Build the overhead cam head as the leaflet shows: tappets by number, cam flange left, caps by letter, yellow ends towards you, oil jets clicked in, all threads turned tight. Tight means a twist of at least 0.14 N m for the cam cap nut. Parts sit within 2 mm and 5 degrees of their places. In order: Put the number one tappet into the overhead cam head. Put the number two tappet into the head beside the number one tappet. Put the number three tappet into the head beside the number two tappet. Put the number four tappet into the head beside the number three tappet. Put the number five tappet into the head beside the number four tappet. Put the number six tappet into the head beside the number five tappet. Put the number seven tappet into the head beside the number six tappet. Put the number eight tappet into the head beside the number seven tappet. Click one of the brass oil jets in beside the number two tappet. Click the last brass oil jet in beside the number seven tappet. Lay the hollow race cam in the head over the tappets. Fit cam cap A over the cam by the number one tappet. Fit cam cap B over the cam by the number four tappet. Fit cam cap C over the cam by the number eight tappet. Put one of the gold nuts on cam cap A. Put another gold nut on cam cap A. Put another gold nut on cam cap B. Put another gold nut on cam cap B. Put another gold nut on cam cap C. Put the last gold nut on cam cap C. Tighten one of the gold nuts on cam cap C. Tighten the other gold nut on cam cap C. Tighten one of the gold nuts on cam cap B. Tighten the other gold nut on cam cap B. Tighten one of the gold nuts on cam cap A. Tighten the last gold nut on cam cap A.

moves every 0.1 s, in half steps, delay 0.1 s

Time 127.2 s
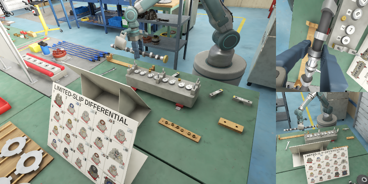C540 R494623480509599492445499416034e576521492

R566460404
R565460405
R565462405
R563464409
R559466414
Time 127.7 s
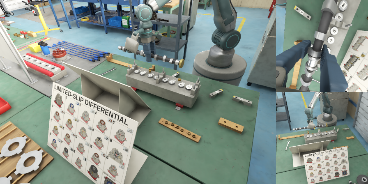C540 R512616454509599492445499416034e590514484

R555470419500498500500
R552478424
R544498437
R536518450
R523532467
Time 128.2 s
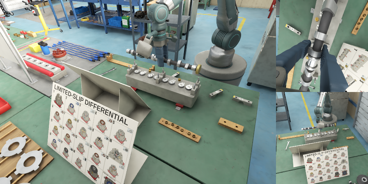C540 R526613433509599492446498416034e598512478

R513534481
R507528493
R504518499
R504508502
R503500500
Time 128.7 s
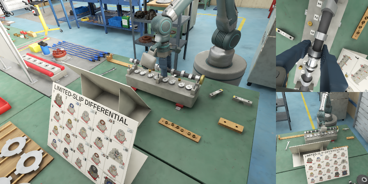C540 R529624427509599492446498416034e595514474

R501494502
R501492502
hold
hold
hold
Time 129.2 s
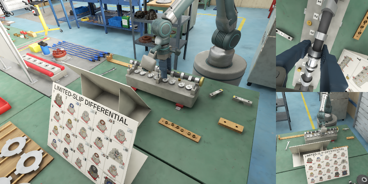C540 R529626427509599492446498416034e594514474

hold
hold
R502486503
hold
hold
R504486502
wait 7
R501488502
R501490502501498502500
R501492502
R502496503501498504500
R502498503
